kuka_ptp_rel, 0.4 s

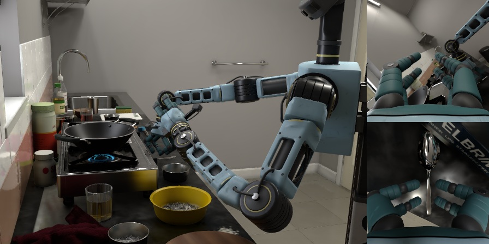R joints 77 12 -81 42 -97 78 -133, 627 -107 24, 5 15 -99, 95 -31 0, 24, tips 19 -20 109, 19 20 109, -19 20 109, -19 -20 109. L joints 9 40 -25 120 -14 10 103, 517 80 263, 63 -69 35, -36 -66 -66, 25, tips 18 21 131, 19 -21 131, -19 -21 131, -19 21 131. Torso joints 690. Camera 10 1209 493, 36 -91 -22, -93 -37 2

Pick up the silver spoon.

R: PTP_REL {A1 -0.62, A2 -0.35, A3 -0.22, A4 -0.60, A5 -0.12, A6 -0.76, A7 -0.25}
R: GRIP(23.4)
L: PTP_REL {A1 0.24, A2 -0.05, A3 -0.15, A4 -0.09, A5 0.00, A6 -0.10, A7 0.04}
L: GRIP(25.1)
